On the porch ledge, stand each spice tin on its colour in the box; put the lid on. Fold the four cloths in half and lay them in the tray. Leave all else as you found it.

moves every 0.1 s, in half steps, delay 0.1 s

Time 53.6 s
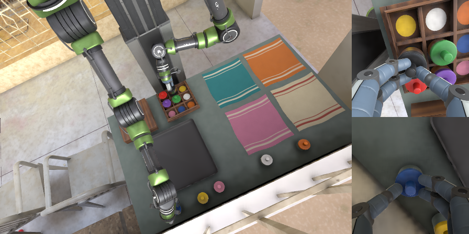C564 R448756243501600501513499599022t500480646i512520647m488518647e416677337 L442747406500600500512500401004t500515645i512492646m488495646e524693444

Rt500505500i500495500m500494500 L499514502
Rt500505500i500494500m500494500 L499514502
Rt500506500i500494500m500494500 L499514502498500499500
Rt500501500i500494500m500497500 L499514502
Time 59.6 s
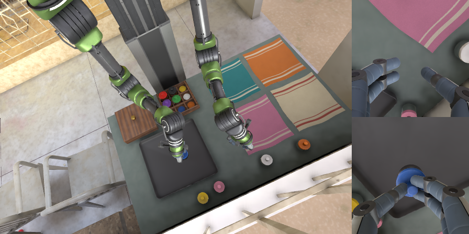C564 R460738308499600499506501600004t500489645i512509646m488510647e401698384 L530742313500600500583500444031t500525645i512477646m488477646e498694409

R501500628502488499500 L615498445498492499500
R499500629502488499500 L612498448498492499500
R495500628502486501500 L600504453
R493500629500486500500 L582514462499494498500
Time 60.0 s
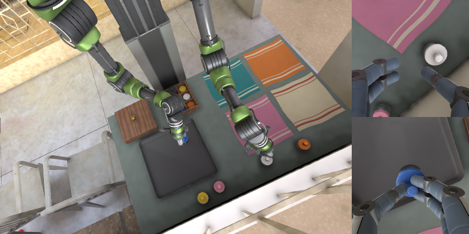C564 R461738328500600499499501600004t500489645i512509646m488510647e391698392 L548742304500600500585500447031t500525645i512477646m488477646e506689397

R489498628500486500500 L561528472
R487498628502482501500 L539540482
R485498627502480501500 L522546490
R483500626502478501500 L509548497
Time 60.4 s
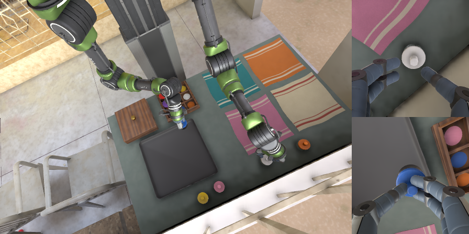C564 R459738348499600499491501600004t500489645i512509646m488510647e380697397 L558747299500600500586500449031t500525645i512477646m488477646e511683389

R482500622502476499500 L502546501500500500500
R480500615502476499500 L499538502
R482506601502478499500 L499528502
R484514581502484501500
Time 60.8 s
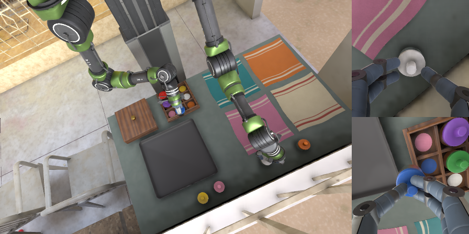C564 R457738367500600499478501598004t500489645i512509646m488510647e369695395 L559754299500600500586500449031t500525645i512477646m488477646e513682387

R489524557502488501500
R493534536
R498538520
R499536510
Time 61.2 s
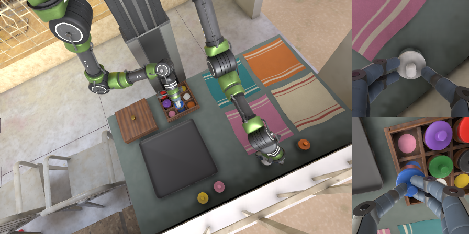C564 R455742376500600500472500596004t500489645i512509646m488510647e365694391 L559756299500600500586500449031t500525645i512477646m488477646e513682387

R498526506t500510496i500491496m500489495
Rt500508497i500493497m500490496
R499506502
hold
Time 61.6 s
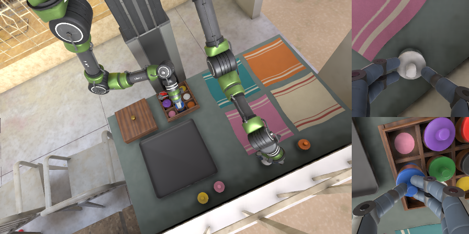C564 R455746377500600500472500596004t500488646i512509646m488510647e364694390 L559756299500600500586500449031t500525645i512477646m488477646e513682387

Rm500491496
hold
Lt500497500i500503500m500503500
R498502501 L498500501t500496500i500505500m500504500
R498504501 L498504501t500496500m500504500
R498508501 Lt500496500i500505500m500504500
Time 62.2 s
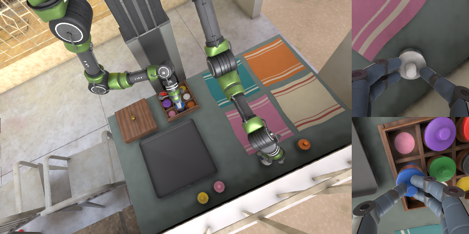C564 R455747377500600500472500596004t500488646i512509646m488510647e364694391 L559756299500600500586500449025t500522645i512480646m488479646e513682387

R498510501498500499500 Lt500496500i500505500m500504500
R498512501 Lt500496500i500505500m500504500
R497514503 Lt500496500i500505500m500504500
R499514504 Lt500498500i500505500m500504500
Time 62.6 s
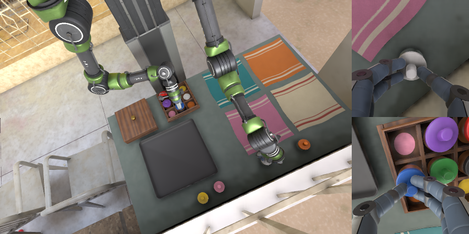C564 R455748377500600499472500596004t500488646i512509646m488510647e364694390 L559756299500600500586500449016t500517645i512485646m488484646e513681387

R499514502 L499498502t500501500i500505500m500504500
R499514502t500509496m500490496 Lt500502500i500505500m500504500
R499514502t500511495i500491496m500489495 Li500505500m500504500
R499516502t500513495i500490496m500488495 Li500505500m500504500
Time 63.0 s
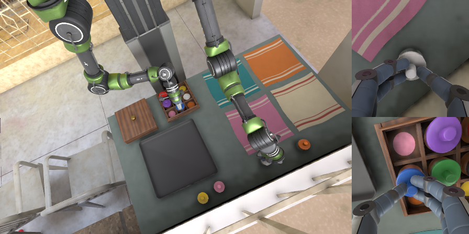C564 R455751377500600499472501596004t500488646i512509646m488510647e364694390 L559756299500600500586500449012t500518645i512491647m488488646e513681387

R499516502t500512495 Li500505500m500504500
R499514502 Lm500505500
R499510502 Li500501500m500505500
R499508502 Lt500498499i500502499m500501499
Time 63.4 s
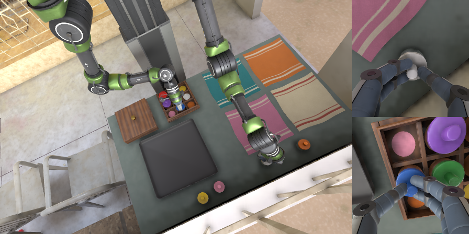C564 R455754377500600499472501596004t500489646i512509646m488510647e364694390 L559756299500600500586500449009t500519645i512495647m488492647e513681387

Lt500493498i500505498m500503498
Lt500490496i500507496m500505497
R499498502 Li500507497
Lt500492497m500507497
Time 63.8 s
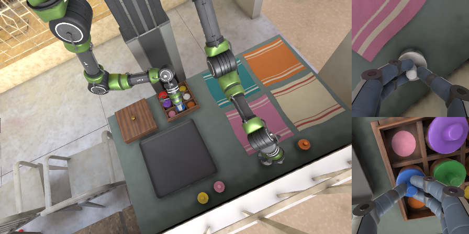C564 R455754377500600499472501596003t500489646i512509646m488509647e364694390 L559756299500600500586500449005t500516644i512497646m488492646e513681387

hold
hold
hold
hold
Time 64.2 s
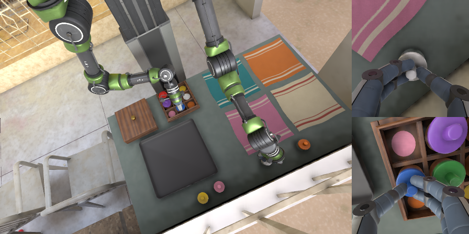C564 R455754377500600499472501596004t500489646i512509646m488509647e364694390 L559756299500600500586500449004t500516644i512497646m488492646e513681387

R498500501t500511495i500491496m500489495
Rt500505498i500496498m500495498 Lm500508497
Rt500499500i500501500m500501500 Lt500492498
Rt500498500i500502500m500502500 Lm500509496
Rt500497500i500503500m500503500
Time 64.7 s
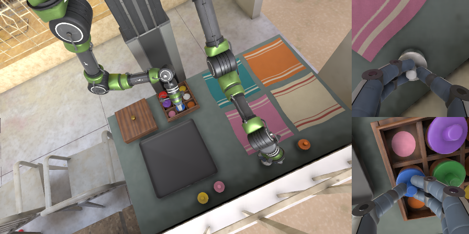C564 R455754377500600499472501596006t500487646i512510647m488510647e364694390 L559756299500600500586500449004t500516644i512497646m488492646e513681387

Rt500497500i500504500m500504500 Lt500491497
Rt500491500i500510500m500511500
Rt500491500i500514500m500513499 Li500506498
Ri500510500m500509500 Lt500491496
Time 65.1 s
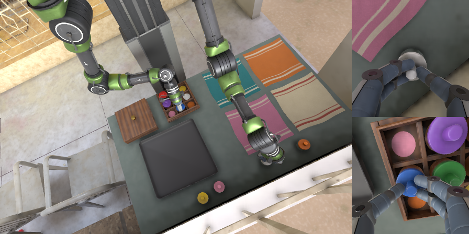C564 R455754377500600499472501596019t500481646i512516647m488517647e364694390 L559756299500600500586500449004t500516645i512497646m488492646e513681387

Ri500505500m500504500 Lt500490496i500506497m500510495
hold
R499494502
R499484502 Lm500511495
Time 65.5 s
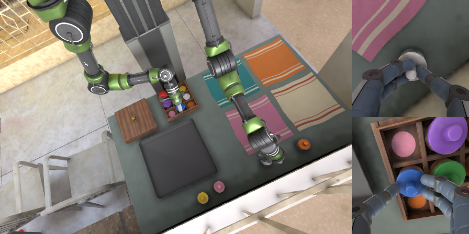C564 R455754377500600499472501596031t500476646i512524647m488524647e364694390 L559756299500600500586500449004t500516644i512498646m488492646e513681387

R499470502
R499458502
R501448498
R502442492502500501500
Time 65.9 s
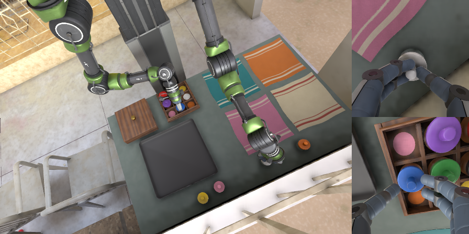C564 R455749377500600499472501596031t500476646i512524647m488524647e364694390 L559756299500600500586500449004t500516644i512498646m488492646e513681387

R509444476502502499500
R516452459502506501500
R528468435500512500500
R538482413500516500500
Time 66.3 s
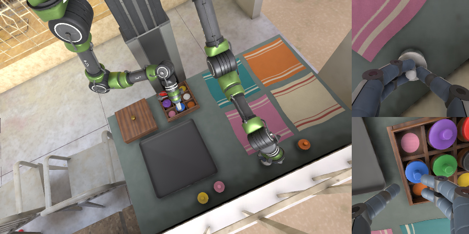C564 R456741372500600501473499596031t500476646i512524647m488524647e365694392 L559756299500600500586500449004t500516644i512498646m488492646e513681387

R544494396498518499500
R546500388498518499500
R543502384498516499500
R541504383498512499500
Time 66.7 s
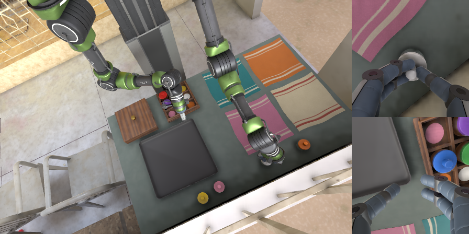C564 R463740357500600501483499598031t500476646i512524647m488524647e376697396 L559756299500600500586500449004t500516644i512498646m488492646e513681387

R538502382498510499500 L499492502
R538502382498508499500 L498482501
R534502381498508499500 L498468501
R532502380498508499500 L497456503
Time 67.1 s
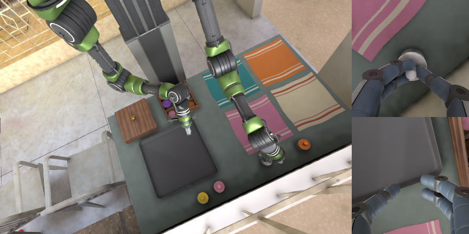C564 R470741338500600501488499599031t500476646i512524647m488524647e389698393 L559755299500600500586500449004t500516644i512498646m488492646e513682387

R530502379 L497442503
R528502379498506499500 L497432503
R526502378 L487428509
R522502377498504499500 L476432516
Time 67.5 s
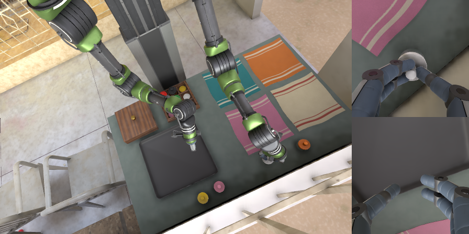C564 R475741318500600501492499600031t500476646i512524647m488524647e401698386 L559746299501600500586499449004t500516644i512498646m488492646e512683388

R520502377 L451446531
R518500378 L428462545
R516500377498502499500 L407480558
R513500379 L397490565
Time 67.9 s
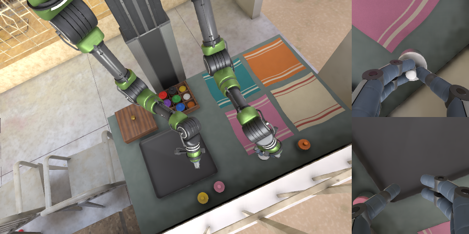C564 R478742299500600501493499600031t500476646i512524647m488524647e412695375 L552738304501600500586499449004t500516644i512498646m488492646e509686394

R510502378 L391496570
R508502377 L390498574501502502500
R506502375 L392498576
R506500376 L393498579i500504498m500512494
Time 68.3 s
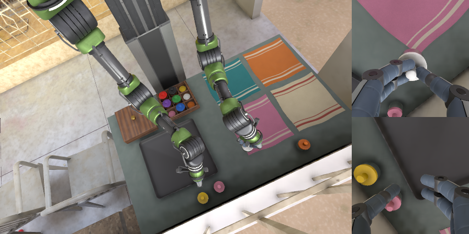C564 R480743279500600501494499600031t500476646i512524647m488524647e420689362 L535738314500600500586499449004t500516644i512498646m488492646e501693406

R503506386 L396498582500504500500
R503514401498498499500 L398500584500504500500
R499528427 L401500587500506500500
R500540452 L402500590
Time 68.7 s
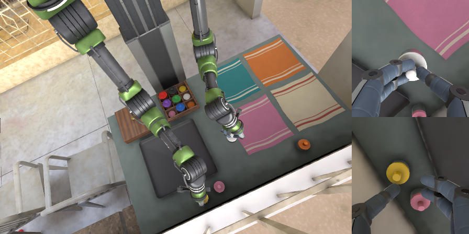C564 R481744261500600501493499600031t500476646i512524647m488524647e427680348 L518738327500600499585499447004t500516644i512498646m488493646e495697420

R499550475 L404498590502506501500
R499552489 L405498593
R501546498 L409498594501508502500
R500538500 L411500596501510502500
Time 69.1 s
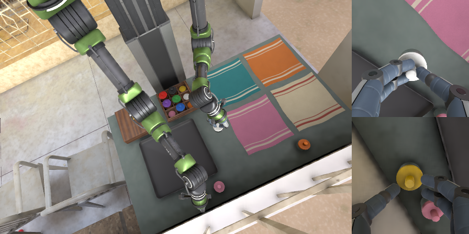C564 R481752256500600500493500600031t500476646i512524647m488524647e430675341 L503738341501600500583499445004t500516644i512498646m488493646e493698434

R499524502 L414500599499512502500
R499512502500500500500 L415500602500514500500
L418498605500514500500
L420498606502514501500
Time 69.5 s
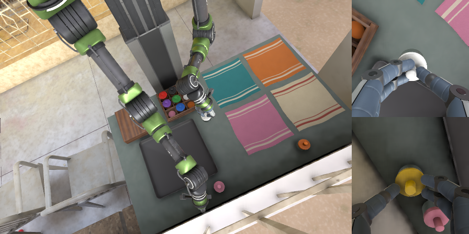C564 R481756256500600500493500600031t500476646i512524647m488524647e431672340 L489738357501600499580499440004t500516644i512498646m488493646e496698448

L424498607501518502500
L426500607501522502500
L429500610501526502500
L431500611502530501500
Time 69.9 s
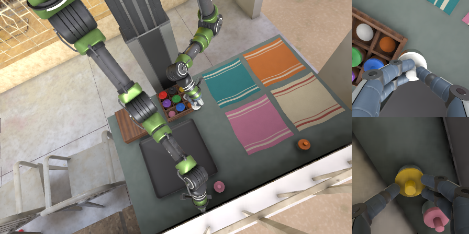C564 R481757256500600500493500600031t500476646i512524647m488524647e431672339 L478738373500600499573499432004t500516644i512498646m488493646e505695459

L436500608502530501500
L440500603502530501500
L451506588502526501500
L460514570502522501500
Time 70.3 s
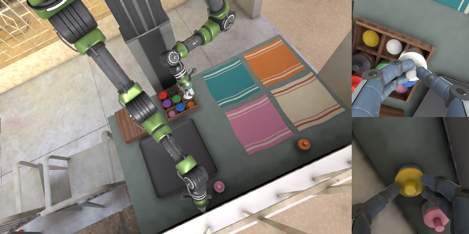C564 R481757256500600500493500600031t500476646i512524647m488524647e431672339 L468738390501600500561499421004t500516644i512498646m488493646e519691461

L473526548
L481536530501508502500
L489538516
L493536508
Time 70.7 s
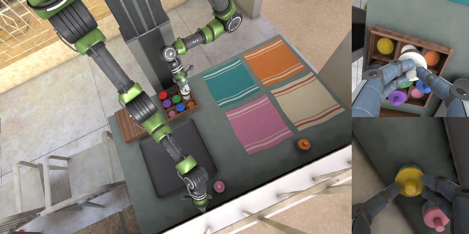C564 R481757256500600500493500600031t500476646i512524647m488524647e431672339 L464742397500600500555500416004t500516644i512498646m488493646e527690457

L497526503
hold
hold
L499500502
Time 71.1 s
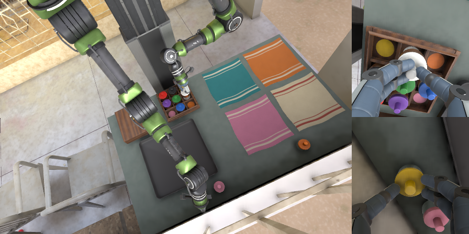C564 R481757256500600500493500600031t500476646i512524647m488524647e431672339 L463746398500600500555500416004t500516644i512498646m488493646e527690457

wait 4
R498498501
hold
hold
Rt500506500i500495500m500495500
R498498501 L498502501
Rt500506500i500495500m500495500 L497504503499500498500
Rt500506500i500495500m500494500 L495508503
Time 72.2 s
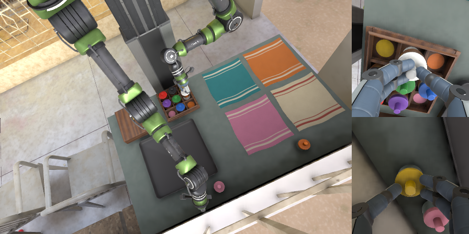C564 R481757256500600500493500600024t500480646i512521647m488520647e431672339 L463746398500600500555501416004t500516644i512498646m488493646e528690457

Rt500506500i500495500m500495500 L497512503
Rt500506500i500495500m500494500 L497514503
Rt500501500i500495500m500494500 L499516502
Ri500495500m500494500 L498514501
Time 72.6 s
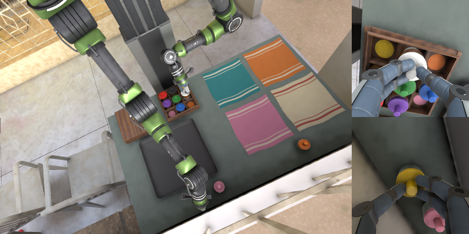C564 R481757256500600500493500600012t500486646i512515647m488515647e431672339 L463748398501600500555500416004t500516644i512498646m488493646e527690456

Ri500495500m500494500 L498514501
Ri500495500m500499499 L498514501
Ri500495500 L499516502
Rt500506498i500498499m500496499 L499516502
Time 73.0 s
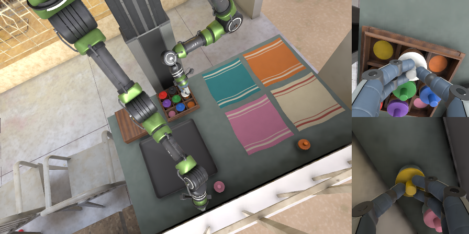C564 R481757256500600500493500600008t500485646i512510647m488510647e431672339 L463750398500600500555500416004t500516644i512498646m488493646e527690456

Rt500510496i500496498m500492498 L499514502
Rt500512495i500495497m500491497 L498514501t500490496i500503499m500513494
Rt500510496i500493497 L498512501
L498510501
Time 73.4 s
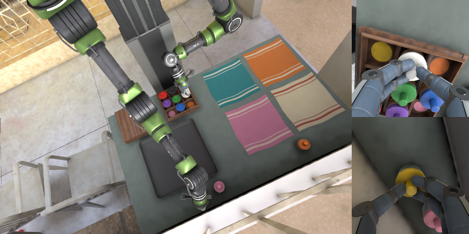C564 R481757256500600500493500600006t500487645i512510647m488509647e431672339 L463753398501600500555500416004t500516644i512497646m488493646e527690456

Rm500492497
Lt500494498i500501500m500510495
Lt500493498
Lt500492497i500502499m500511495
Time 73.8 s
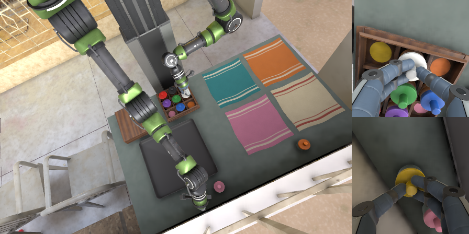C564 R481757256500600500493500600005t500487645i512510647m488509647e431672339 L463754398500600500555500416004t500516644i512497646m488493646e527690456

Lt500490496i500503498m500512494
hold
Lt500495499i500502500m500506498
Lt500501500i500500501m500499500
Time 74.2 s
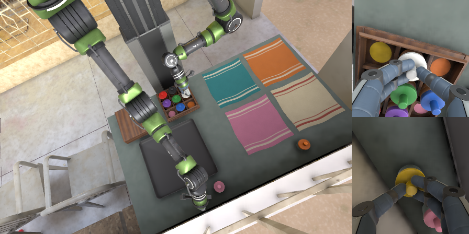C564 R481757256500600500493500600005t500487645i512510647m488509647e431672339 L463754398500600500555500416004t500516644i512497646m488493646e527690456

Lt500502500i500498500m500498500
Lt500503500i500496500m500497500
Lt500504500i500495500m500496500
Lt500509500i500484500m500488500
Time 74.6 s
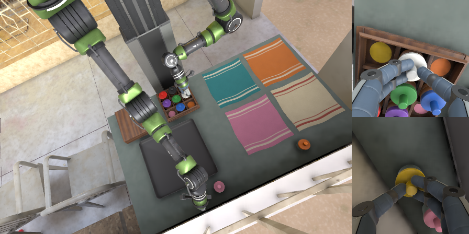C564 R481757256500600500493500600005t500487645i512510647m488509647e431672339 L463754398501600500555500416009t500519645i512496646m488490646e527690456

Li500480500m500487500
Lt500504501i500485501
Lt500499501m500495501
hold
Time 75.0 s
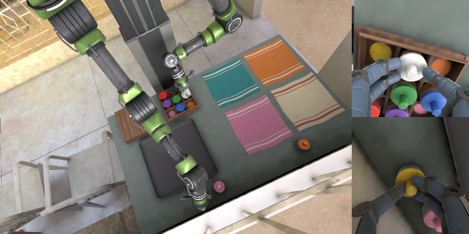C564 R481757256500600500493500600005t500487645i512510647m488509647e431672339 L463754398501600500555500416032t500526645i512478646m488478646e527690456

L499494502t500498500
L499486502
L499474502
L498464501
L498456499
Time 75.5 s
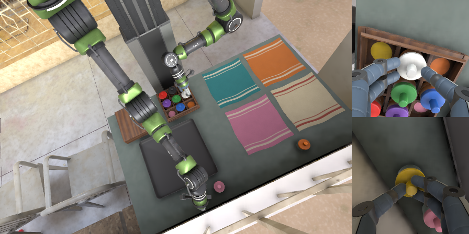C564 R481757256500600500493500600005t500487645i512510647m488509647e431672339 L463753398500600500555500416031t500524646i512477647m488477647e527690456

L501448498
L509446492500498500500
Ri500492497 L516448482500494500500
L531458467500488500500
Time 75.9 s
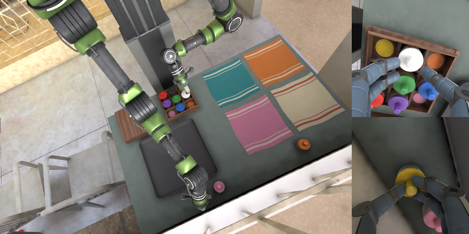C564 R481757256500600500493500600005t500487645i512510647m488509647e431672339 L463745398500600500555500416031t500524646i512477647m488477647e527690457

L545472449500480500500
R498492501 L560484432500472500500
R497484503 L572494419498468499500
R498472501 L581498411499466498500
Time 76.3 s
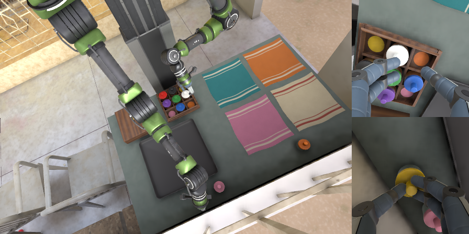C564 R481756256500600500493500600005t500487645i512509647m488509647e431672339 L470740391500600500562500422031t500524646i512477647m488477647e522690463

R498462501 L585502411499466498500
R498450501 L588502409499468498500
R499438502i500492496m500491497 L591502412498472499500
R500432508t500511496i500491496m500490496 L595502414498476499500
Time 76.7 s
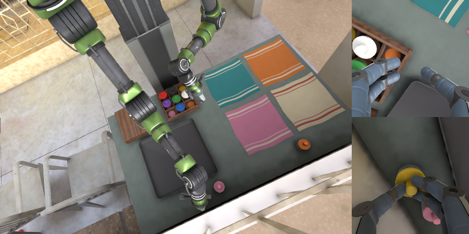C564 R481752256500600500493500600005t500487645i512509647m488509647e430674341 L482740377500600501575500434031t500524646i512477647m488477647e508693465

R501432517t500512495i500490495 L596502416498480499500
R502440536i500490495m500489495 L597502419499484498500
R505454560500498500500 L599500421499484498500
R506470585t500512495 L600500424499486498500
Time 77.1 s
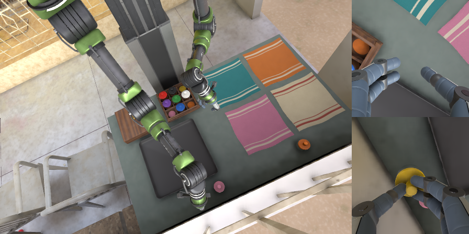C564 R481741258500600500493500600004t500487645i512509646m488508647e428677344 L497740363500600500583501444031t500524646i512477647m488477647e497696458

R508484607500496500500 L603500427499486498500
R510492620500496500500 L605500429499488498500
R510496626500496500500 L606500432499490498500
R510498628502496501500 L607500434499492498500
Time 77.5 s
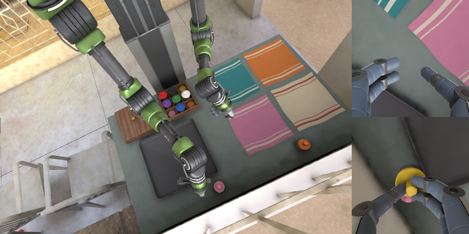C564 R483738272500600500491500600004t500487645i512509646m488508646e424685356 L514741351500600500587500450031t500524646i512477647m488477647e493698445

R507498629502494501500 L609500437498494499500
R505498629502494501500 L610500439498494499500
R501498630500494500500 L611500442
R499500629500492500500 L613500444501496498500
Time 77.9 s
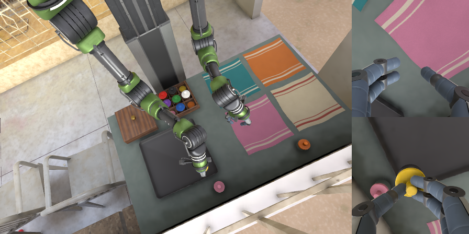C564 R484738292500600500488500599004t500487645i512509646m488508646e418692368 L531741340500600500589500454031t500524646i512477647m488477647e495698432

R494500630502492501500 L614500448501496498500
R493500629502490501500 L615500451
R489498628502490501500 L616500453
R487500628502490501500 L618500456498498499500
